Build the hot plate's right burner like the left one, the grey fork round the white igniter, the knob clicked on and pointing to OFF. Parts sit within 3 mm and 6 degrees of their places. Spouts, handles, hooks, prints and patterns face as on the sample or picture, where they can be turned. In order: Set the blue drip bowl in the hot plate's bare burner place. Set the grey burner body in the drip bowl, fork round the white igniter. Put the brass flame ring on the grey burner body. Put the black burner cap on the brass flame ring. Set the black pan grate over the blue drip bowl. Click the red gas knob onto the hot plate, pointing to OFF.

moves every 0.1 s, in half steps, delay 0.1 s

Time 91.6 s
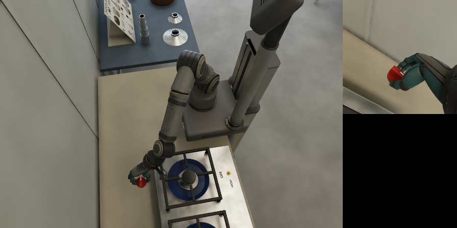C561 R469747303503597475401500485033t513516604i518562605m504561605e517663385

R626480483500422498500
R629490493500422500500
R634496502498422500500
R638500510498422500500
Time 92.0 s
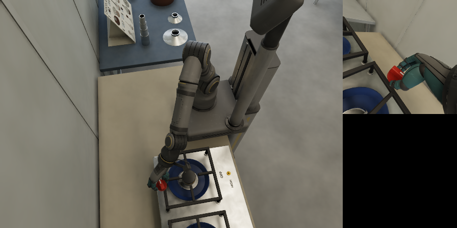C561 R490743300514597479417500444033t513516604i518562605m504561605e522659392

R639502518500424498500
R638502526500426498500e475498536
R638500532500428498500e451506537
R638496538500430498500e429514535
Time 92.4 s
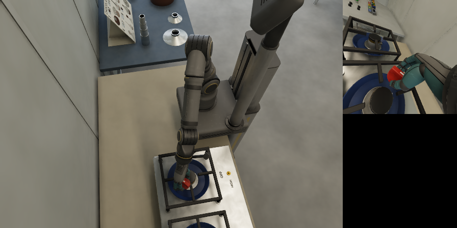C561 R514744302521597487449500414033t513516604i518562605m504561605e523657398

R635494544500432498500e416524528
R635492548498434498500e410532520
R632494554498436498500e415536506
R626508553498442496500e439532490
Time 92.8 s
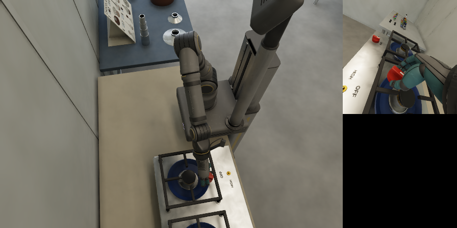C561 R537744308524597497485500401033t513516604i518562605m504561605e512660403

R615534552500448496500e468522470
R593562545502458498500
R566582533502470498500t503524493
R538582523500482498500
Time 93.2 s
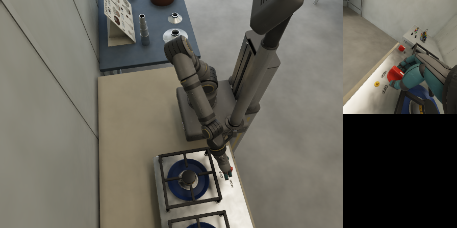C561 R556748316525597504516500401033t513516604i518562605m504561605e506663399

R519570513
R508548507
R502526502500498500500
R498510502
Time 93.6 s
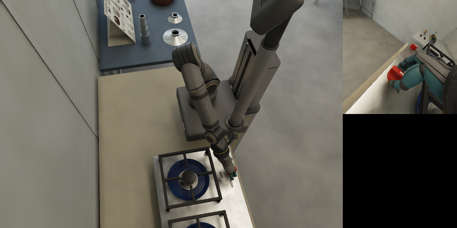C561 R562761319525597506524500403033t514516604i518562606m504561605e513662391

hold
hold
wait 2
R498500500500498500500
R494502500498494500500
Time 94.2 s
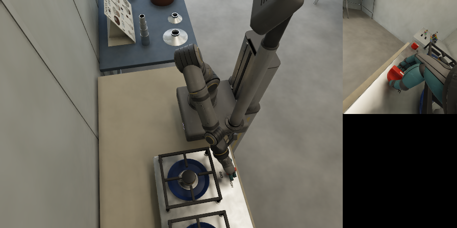C561 R562762319525597507525500403033t514516604i518562606m504561605e514662390

R492506499498492500500
R492508499
R494510500500496500500
R496510500
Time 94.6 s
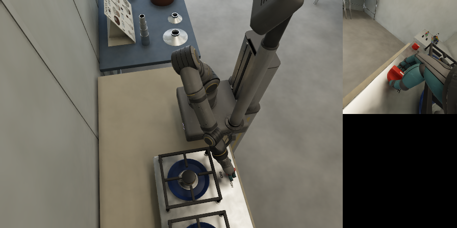C561 R561763319525597507528500404033t514516604i518562606m504561605e511664389

R498510500500498500500
R498512502
R498512502
R498512502
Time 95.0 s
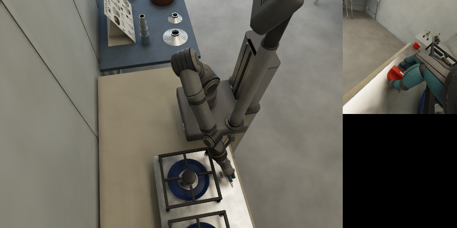C561 R561765318525597507529500404033t514516604i518562606m504561605e511664387

R498512502
R498512502
R498510502
Rt500523494i499482495
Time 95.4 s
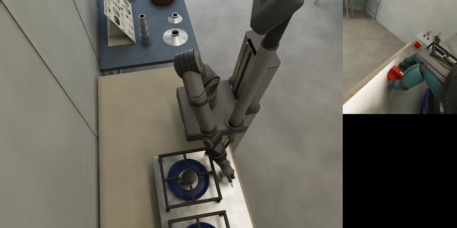C561 R561767319525597507529500404033t514516604i518562606m504561605e514664385

hold
hold
hold
R498502502500496500500
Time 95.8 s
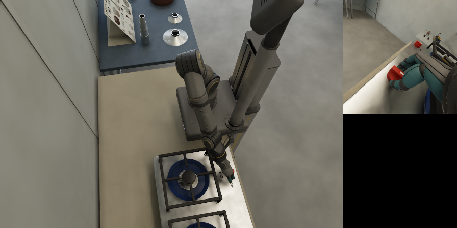C561 R561768318525597507529500404033t514516604i518562605m504561605e515664385

R498504502500494500500
R498508502500494500500
R498510502
R498514502
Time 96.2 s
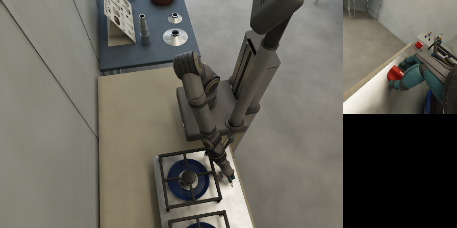C561 R561768318525597507531499405033t514516604i518562605m504561605e513665384

R496518502
R496522502t501525493i499484496
R496522502
hold
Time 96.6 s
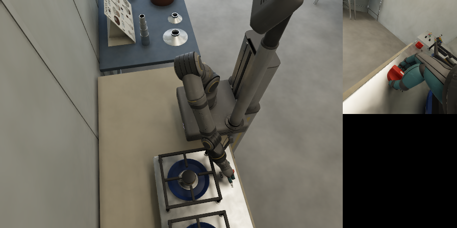C561 R561769318525597507532499405033t515516604i518561605m504560604e514665383

R496520504
hold
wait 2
R496512504
R496504504
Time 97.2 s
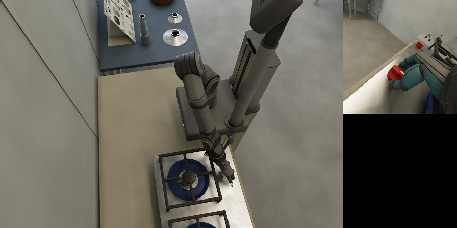C561 R561769318525597507532498405032t515516604i518561605m504560604e514665383

R498498504
R498492502
R498492502
hold
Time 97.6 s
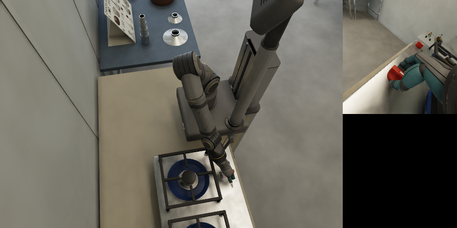C561 R561769318525597508532500405033t514516604i518562605m504561605e513665384

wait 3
Rt500512498i500491499m500496499
Rt501500500i500499500m500499500
Rt500499500i500501500m500501500
Rt500499500i500502500m500502500
Rt500499500i500502500m500503500
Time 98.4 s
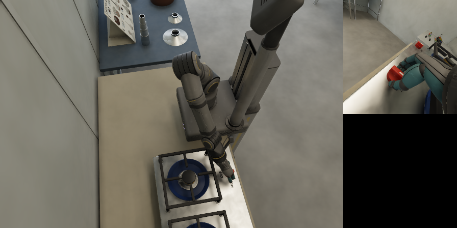C561 R561768318524597508532500405037t514514605i518564606m503562605e512665384

Rt500498500i500502500m500503500
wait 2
R498496502t499495500i500505500m500505500
R498492502t499494500i500506500m500506500
R498490502t499495500m500506500
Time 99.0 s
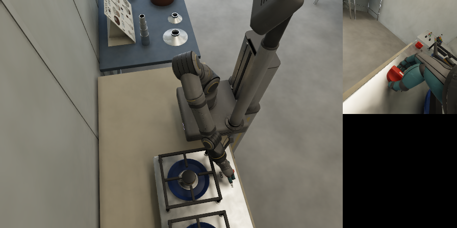C561 R561768318524597508532500405043t514511605i518567606m503566605e512665384

Rt499498500m500503500
R498496502
hold
hold
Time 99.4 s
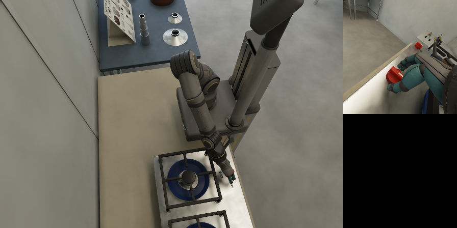C561 R561767318524597508532500405052t513507605i518572606m503571605e510666385

R500482502
R500458502t500497500i500503500m500503500e456510529
R498424502500504500500t500492500i500508500m500509500e442510552
R496394502500512500500t500489500i500511500m500511500e449504570
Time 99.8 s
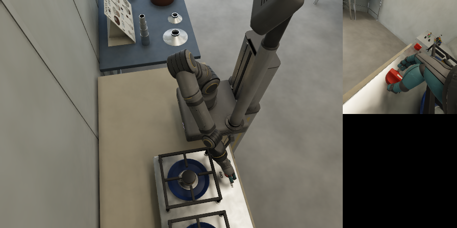C561 R561763318524597508532500405055t513506605i518573606m503573605e508666387

R496372502500524500500e480486585
R498364504500536498500e507472591
R500370506500540500500
R500384506500540500500
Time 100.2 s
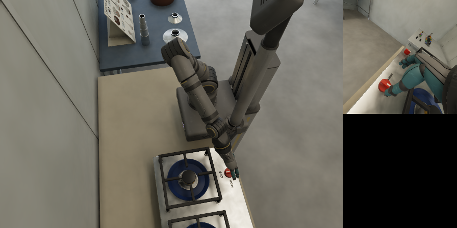C561 R560743318525597504518500402075t513496605i518583606m503582605e503665400

R500408504500534500500
R500432504500524498500
R500460502500514498500
R500480502
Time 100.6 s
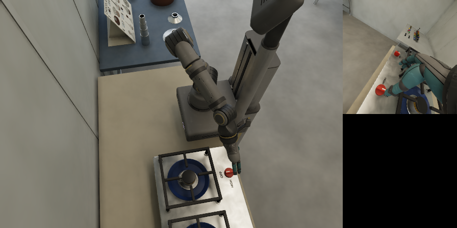C561 R561729319526597500500500400075t513496605i518583606m503583605e506662409

hold
R498496502
hold
hold
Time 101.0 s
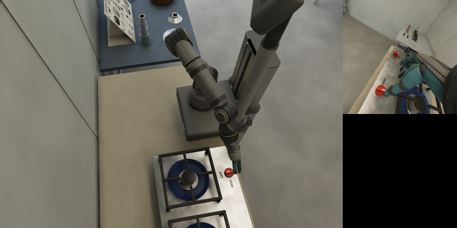C561 R561727319526597499498500400075t513496605i518583606m503583605e506662410

hold
hold
hold
hold
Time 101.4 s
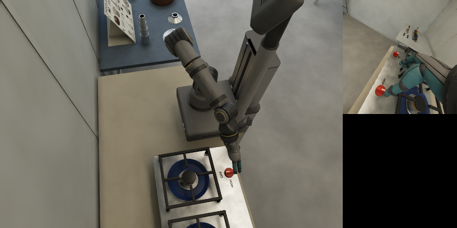C561 R561727319526597499498500400075t513496605i518583606m503583605e506662410

hold
hold
hold
hold
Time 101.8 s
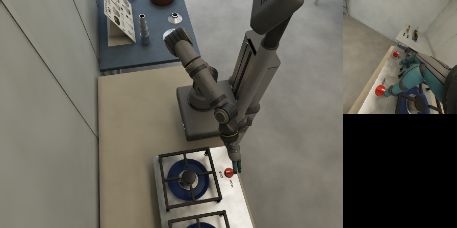C561 R561727319526597499498500400075t513496605i518583606m503583605e506662410

done
